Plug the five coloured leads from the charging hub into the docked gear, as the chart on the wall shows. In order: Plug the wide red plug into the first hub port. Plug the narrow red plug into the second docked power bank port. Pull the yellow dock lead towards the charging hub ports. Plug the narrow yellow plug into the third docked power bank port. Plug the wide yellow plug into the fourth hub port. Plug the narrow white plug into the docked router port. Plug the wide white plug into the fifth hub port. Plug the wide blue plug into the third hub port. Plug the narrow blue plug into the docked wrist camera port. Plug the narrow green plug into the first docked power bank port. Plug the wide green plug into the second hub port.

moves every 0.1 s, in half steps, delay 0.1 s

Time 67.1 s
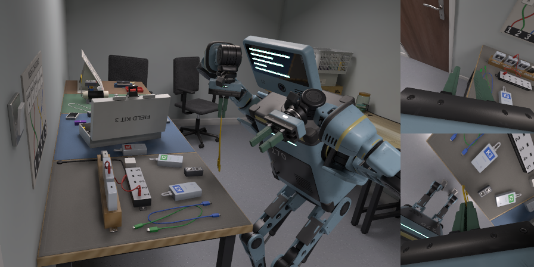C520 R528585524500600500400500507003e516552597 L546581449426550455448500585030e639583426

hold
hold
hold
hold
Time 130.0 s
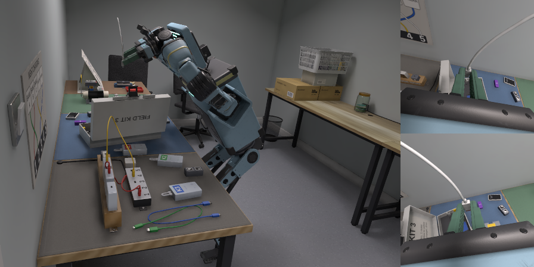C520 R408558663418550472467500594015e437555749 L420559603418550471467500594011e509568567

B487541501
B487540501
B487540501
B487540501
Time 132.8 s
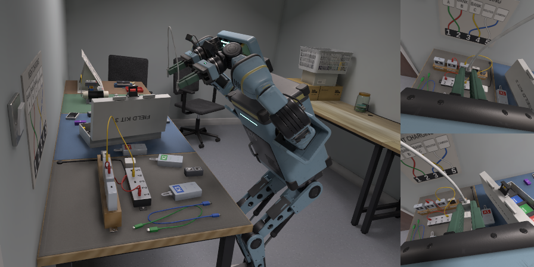C520 R473558576419550471466500594015e501555663 L487559516418550470466500594011e576568482

B495515500
B496513500
B496512500
B496511500
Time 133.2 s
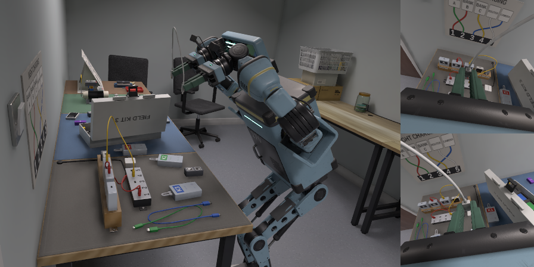C520 R478558570419550470466499594015e505555657 L491559510418550470465500594011e581568476

B497509500
B498507500
B498505500
B499504500
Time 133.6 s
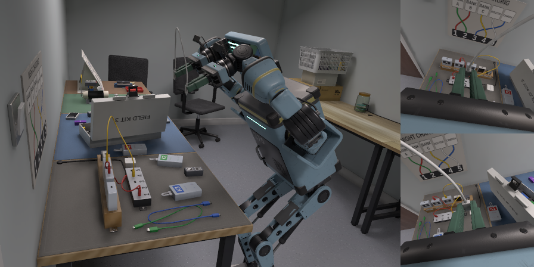C520 R481558566419550470466499594015e508555654 L494559507418550470465500594011e583568473

hold
B500501500
hold
hold
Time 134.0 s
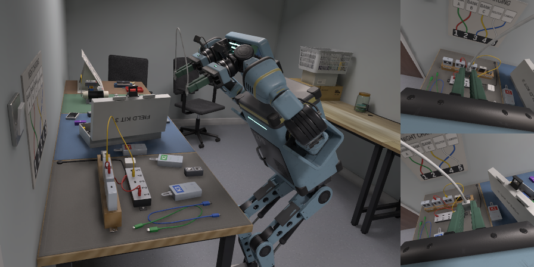C520 R481558565419550470466500594015e508555653 L495559506419550470465500594011e584568472

hold
hold
R490534505 L474530508
R481568510 L445560517
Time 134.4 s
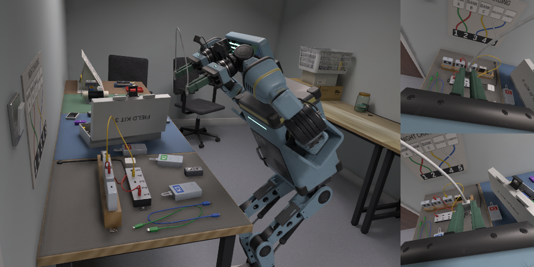C520 R481559566419550470466500594015e508555653 L494559506418549470465500594011e584568472

R474582512 L430578524
R477582511 L429580526
R481580510 L434580525
R481578510 L434580525e454530522
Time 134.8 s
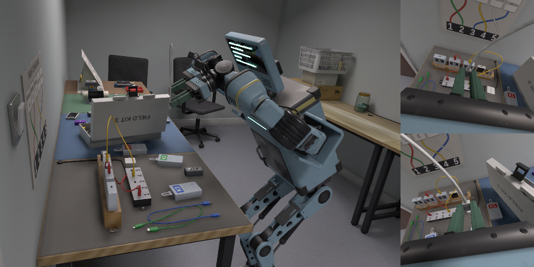C520 R476577568419550470466500594015e503564657 L479576511419550470465500594011e575574474

R479578512500498500500e484536522 L432582525e455528526
R477578511e486536522 L431582526e451532529
R479578512 L434580525500498500500e453536532
R479582512 L434580525e454538535
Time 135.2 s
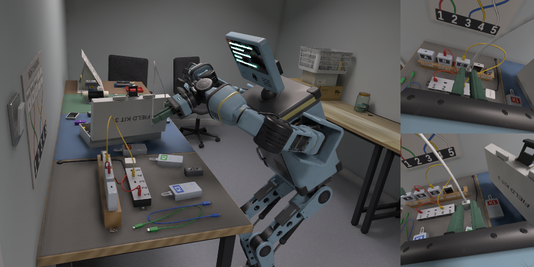C520 R471594570419550470465500594015e499572661 L464594517419550470465500594011e564581480

R477586511 L430580524e454536539
R476590513 L429576521e456540542
R476598515e494530511 L430572518e459540543
R474600514500498500500e490556518 L434562513
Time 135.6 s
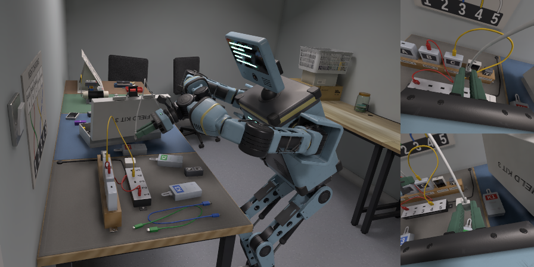C520 R466614573419550470465500594015e496582665 L449612521419550469464500593011e554589489

R476588513 L448542503502500501500
R481576512 L455524495
R489542507 L443512482
L425504473500500500500
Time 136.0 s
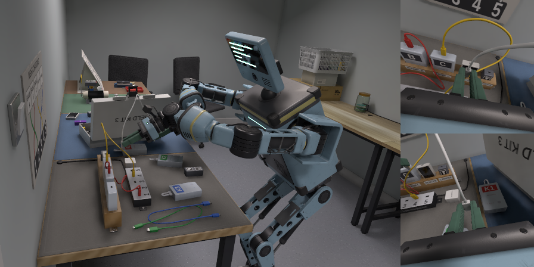C520 R462632576419550469464500593015e494594668 L437620521419550469464500593011e547595497

R500500500 L428502475
L447502481
L472498488
hold
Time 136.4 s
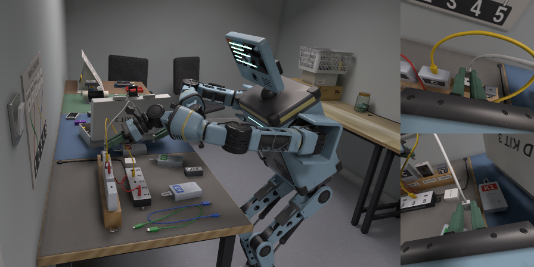C520 R461632576419550469464500593015e494595668 L423621516419550469464500593011e541598509

hold
hold
hold
hold
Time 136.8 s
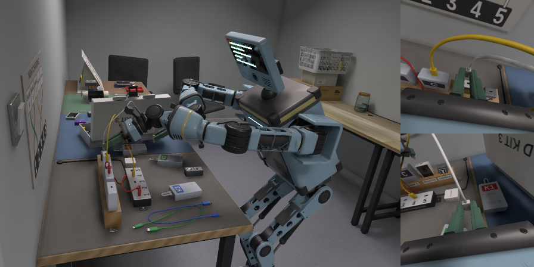C520 R461632576419550469464500593015e494595668 L423621516419550469464500593011e541598510

hold
R498500499
hold
hold
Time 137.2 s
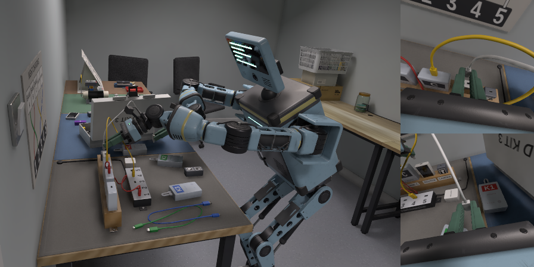C520 R461632576419550469464500593015e494595668 L423621516419550469464500593011e541598510

hold
L499502502
L500504506
L501506509
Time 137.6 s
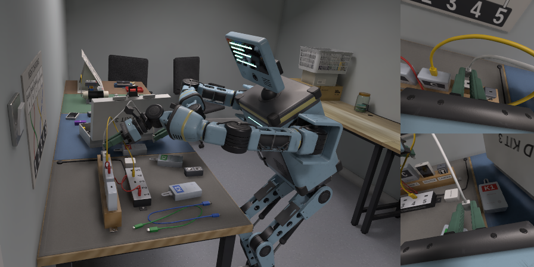C520 R461632575419550469464500593015e494595668 L423621516419550469464500593011e541598510

L501508509
L501508509
L501508509
L501508509
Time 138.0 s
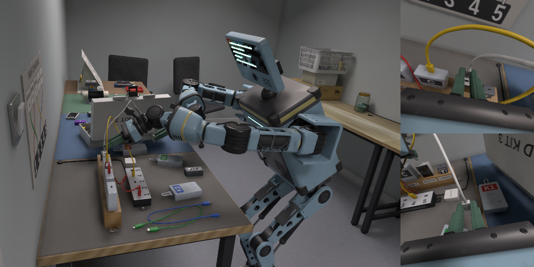C520 R461632575419550469464500593015e494595668 L423622518419550469464500593011e541598511

L501508509
L500510506
L499510502
L500510500
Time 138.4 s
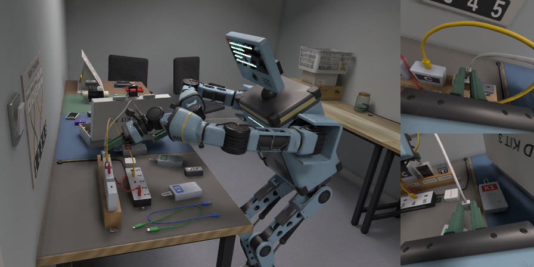C520 R461632575419550469464500593015e494595668 L423624520419550469464500593011e540599511

L500510500
L500512500
L500516500
L500518500
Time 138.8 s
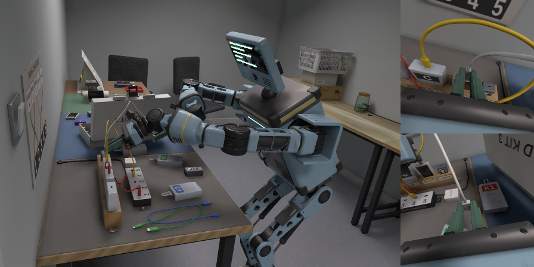C520 R461632576419550469464500593015e494595668 L423626520419549469464500593011e540600511

L500522500
L500526500
L500530500
L498534499
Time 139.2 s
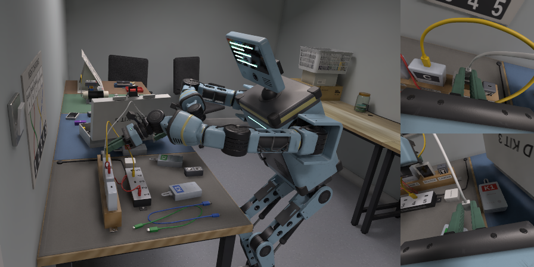C520 R462632576419550469464500593015e494595668 L423627520418548469464500593011e541601511

L500532500
L500536500
L498542499
L496504499500500500500
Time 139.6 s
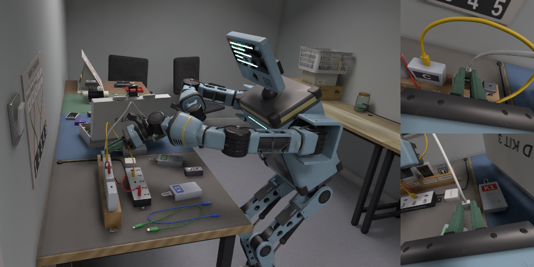C520 R462632576419550469464500593015e494595668 L423627520417546468464500593011e541602511

L496504499501500498500
hold
hold
hold
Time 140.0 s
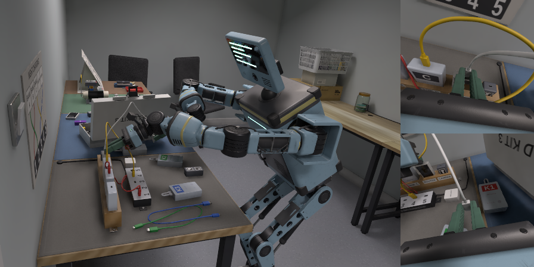C520 R461632576419550469464500593015e494595668 L423627520417547468464500593011e541602510

hold
L498500499
hold
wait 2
L500502500499500502519
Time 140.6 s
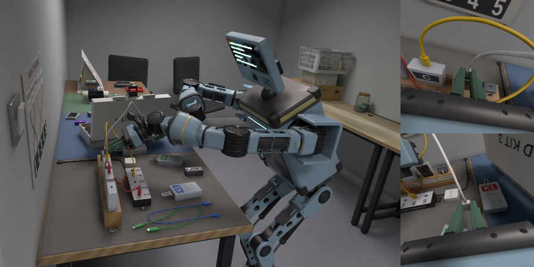C520 R461632575419550469464500593015e494595668 L423627520418547468464500593011e541601511

hold
hold
hold
L500498500
L525486509
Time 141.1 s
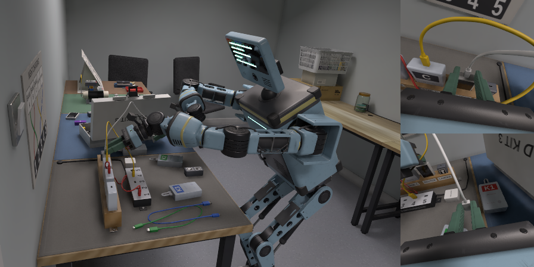C520 R461632575419550469464500593015e494595668 L423627520417546468464500593030e541602510

L558468521
R506500489 L578456526
R511500474 L578452526
R511502464 L578448519501500498500
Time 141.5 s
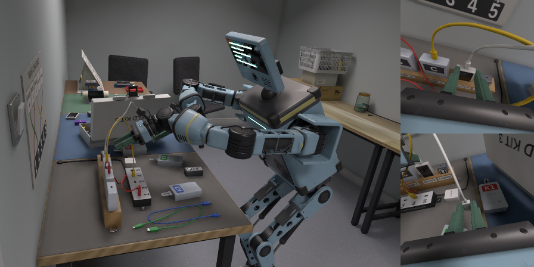C520 R462632575419550469464500593015e494595667 L433621523417546468464500593030e545598501

R512502460 L580444514501502496500e534460453
R514504456 L583440504
R516504450 L582436495501502496500
R514508441e501504437 L576434483501502496500
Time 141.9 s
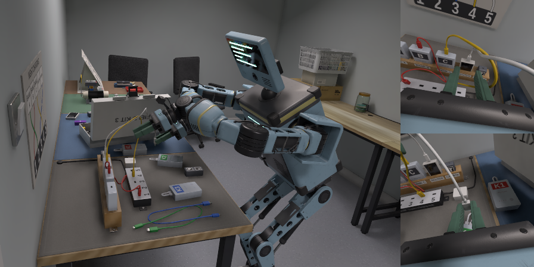C520 R464633566419550469464500593015e493596658 L451609527417547470465500594030e552591491

R513508434e504500434 L571432474503502497500e548464455
R512510430e508506431 L568430469501500496500e548462460
R511510427e510508429 L567426467499498497500e546460467
R504516429 L570434465499496497500e547468468
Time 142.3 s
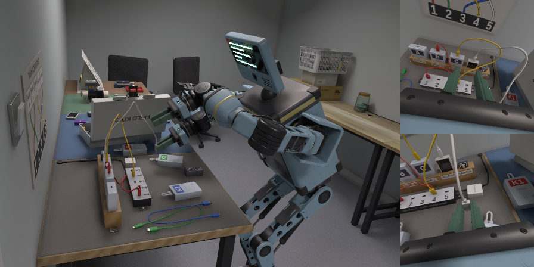C520 R467634552419551469464500593015e494596643 L467594522418549471466499594030e562583481

R495514430 L571436462499496497500e549472469
R483514439 L566450451e555482464
R470512453 L556468439e558494461
R445510464 L534484453
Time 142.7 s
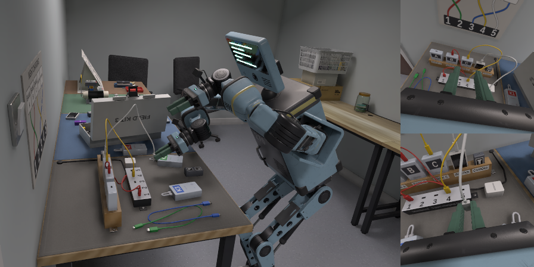C520 R466638537419551470465500594015e498599629 L482581513419550469465500594030e573577474

R421508466 L514494479
R419504471
R433500478
R460498486
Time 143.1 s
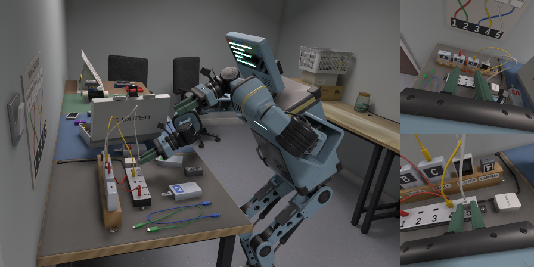C520 R452640529419551470465500594015e500602622 L486579507419550469465500594030e579578470

R487500495499498502500 L500500500
R497500501
hold
hold
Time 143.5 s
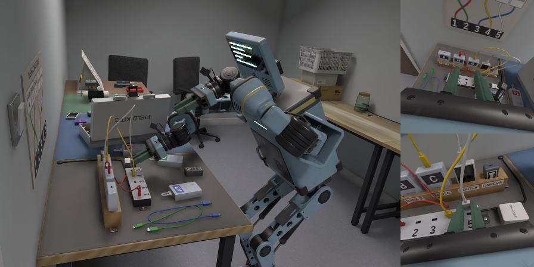C520 R447640527419550469464500593015e501603620 L486579507419550469464500593030e579578470

hold
hold
hold
hold
R500502500
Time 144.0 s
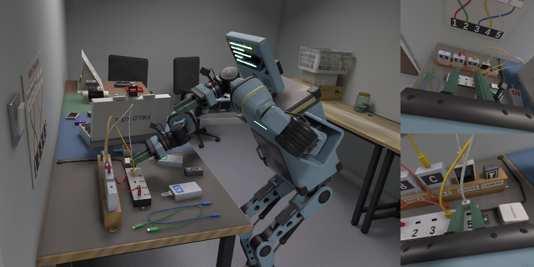C520 R447639527419550469464500593015e501603620 L486579507419550469464500593030e579578470

R503506499500502500500
R503510497
R503510497
R503510499
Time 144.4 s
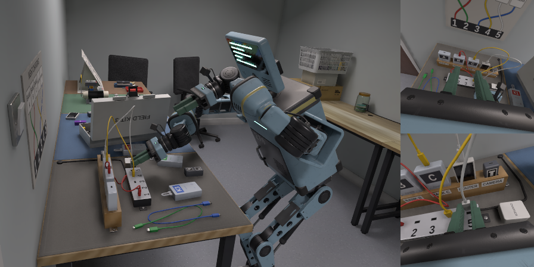C520 R447641527419550470465500594015e501604620 L486579507419550469464500593030e579578470

R503512499
R501512498
R500512500
R500512500
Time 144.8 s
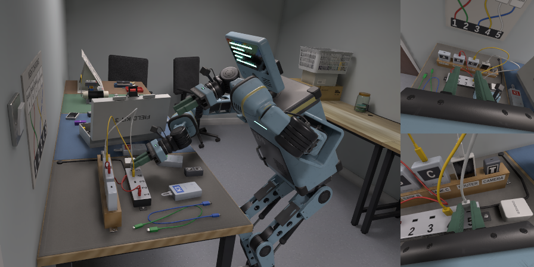C520 R447643527419550469465500594015e502605619 L486579507419550469464500593030e579578470

R500512500
R502514501
R502518501
R502522501
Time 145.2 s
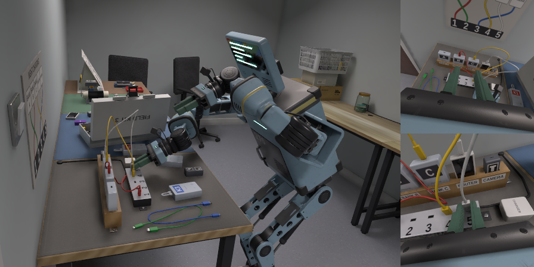C520 R447644527418549469465500594015e502606619 L487579507419550469464500593030e579578470

R502524501
R502528501
R500530500
R503528499
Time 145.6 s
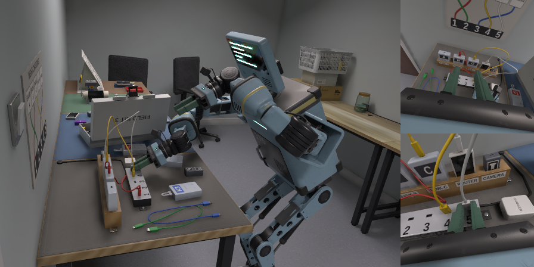C520 R447646527418548469465500594015e502608619 L487579507419550469464500593030e579578470

R503532499
R503538499
R500542500
R500548500
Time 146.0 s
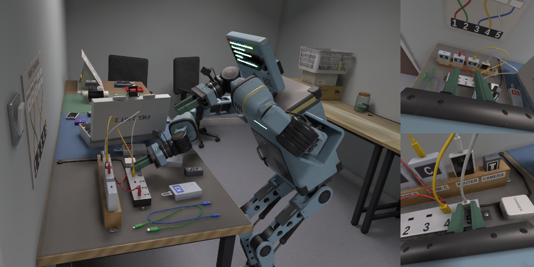C520 R447646527417546469465500594015e502608619 L487579507419550469464500593030e579578470

R501550498e504512495
R496504499501500498500
hold
hold
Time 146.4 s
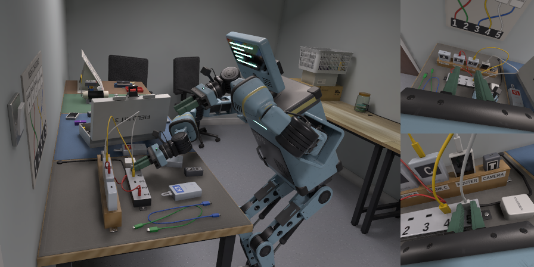C520 R447646527417546469465501594015e502608619 L487579507419550469464500593030e579578470

hold
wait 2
R498502499
hold
hold
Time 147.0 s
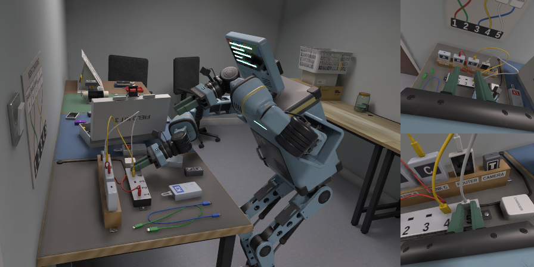C520 R447646527417546469465501594015e502608619 L486579507419550469464500593030e579578470

hold
R500500500
hold
hold
hold
R500500500500500500515
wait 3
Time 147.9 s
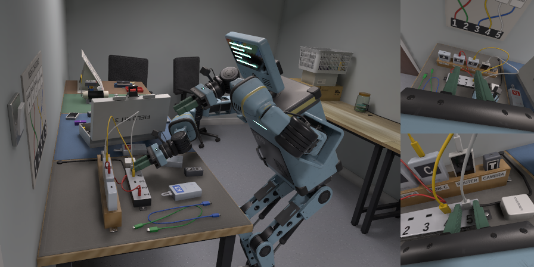C520 R447646527417546469465501594030e502607619 L486579507419550469464500593030e579578470

R502500501
R526486509
R558468521
R578456530
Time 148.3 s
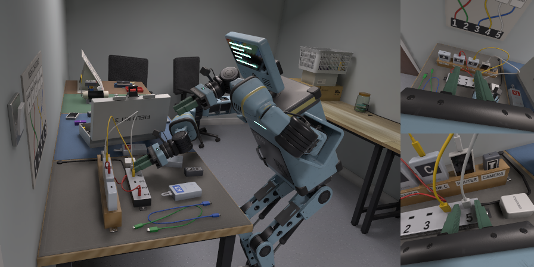C520 R450645528417547469465501594030e501607621 L486579507419550469464500593030e579578470

R585454530
R583454529e494466517
R580456531e497462516 L500502500
R562464524505500491500 L512510502500500494500
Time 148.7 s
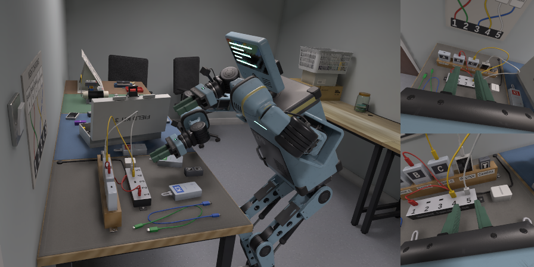C520 R467636534417546468465501594030e498600627 L486579507419550469464500593030e579578470

R538476520512498479500 L528520506503498484500
R529490521518496468500 L538530507506494470500
R531496526522494461500 L544534507507492456500
R536500530524492457500 L546536508510492448500
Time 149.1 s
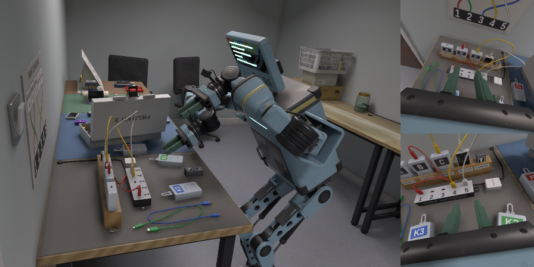C520 R478630540425559471463498593030e498595630 L492583508426560469463502593030e579577470

R537502532524494456500 L547534506511490446500
R540506531524494456500 L545532505511490446500e479482524
R540508531524494457500 L542532507512488447500e484472526
R541510529524496457500 L542532507514488448500e491468525
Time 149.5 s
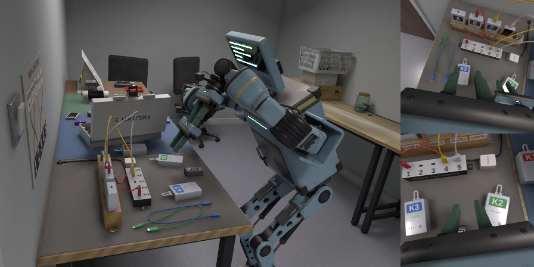C520 R486630546450584481457495590030e497593632 L502590510458586471459510591030e575573475

R545508529525498458500 L544530507514486448500e490476522
R550506526526498456500e507486486 L546534508516486448500e490486518
R555504526525500454500e509470486 L551536512519488452500e496486511
R562500524523502453500e512470485 L558540516523488453500e502496501
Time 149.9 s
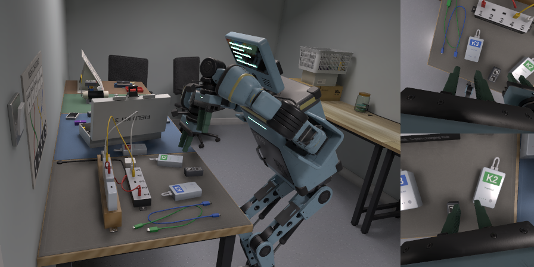C520 R496632553480598497452493587030e498592629 L512597511497598480455517588030e572568480

R568494518523504453500e513474481 L562542522526488456500e501514490
R577488517522506450500e514478479 L571550527531492460500e509532474
R585484513520510450500e511482481 L582554533533496467500
R587480512516512455500e507486492 L587556537533500473500
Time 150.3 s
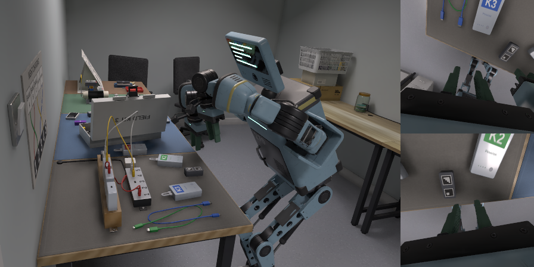C520 R511631557516598515452495587030e501586626 L525607516530595501453514587030e574570477

R583480512512510462500 L585554536530504481500
R557488512507508475500 L567544528521504488500
R527496507503504486500 L545530518513502494500
R508500503 L522516510508502496500
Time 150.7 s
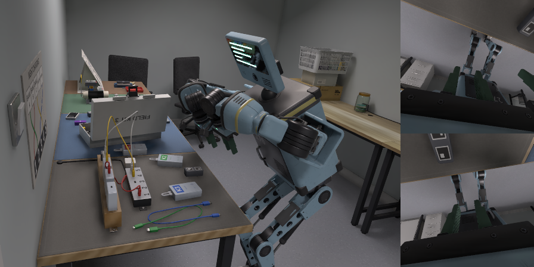C520 R527627560543588521457499590030e501586625 L543618524544588519456502590030e580580469

hold
hold
hold
hold
B500502500
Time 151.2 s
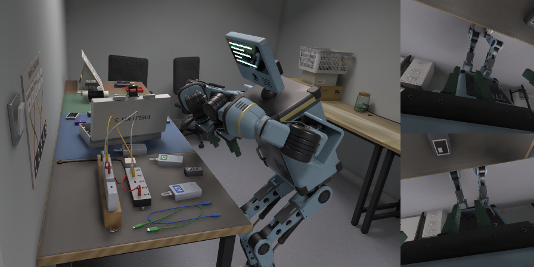C520 R528627561545587521458500591030e501587625 L545620525546586522457500590030e582581467

B501506500
B502510500
B503515500
B504520500
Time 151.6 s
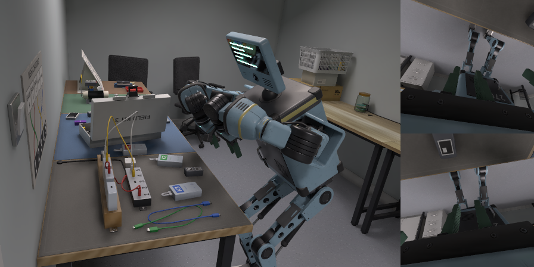C520 R528627558545587521458500591030e501587623 L546620522546586522457500590030e582581465

B505524500
B505527500
B505530500
B506533500
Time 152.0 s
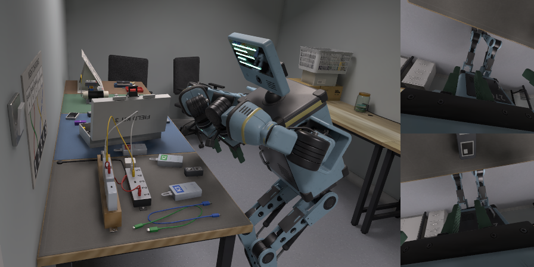C520 R530627546545587521458500591030e503587613 L548620511546586522457500590030e584581455

B506534500
B507536500
B507536500
B507537500
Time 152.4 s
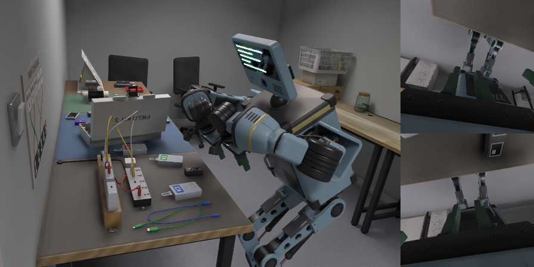C520 R533627531545587521458500591030e505587598 L550620496545586522457500590030e586581440

B507536500
B506535500
B506533500
B506531500
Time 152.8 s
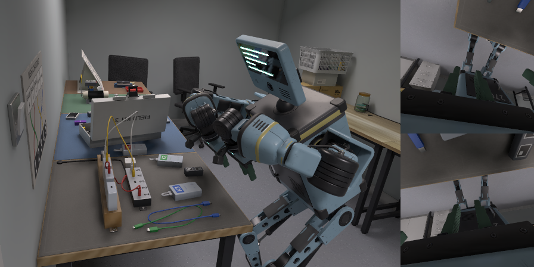C520 R535627515545587522458500591030e508587582 L553620480546586522457500590030e589581424

B505528500
B504525500
B504521500
R501500503 B503517500
